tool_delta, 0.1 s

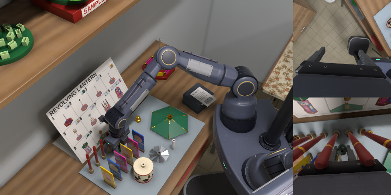R -110 1199 735, 0 100 0, 56 0 83, 29. L 199 884 221, 0 100 0, -15 0 99, 110. Base. Camera 1257, 1 76 65, 100 -1 0

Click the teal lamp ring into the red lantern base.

R500500471500500500471 L500500500500500500500 B500500500
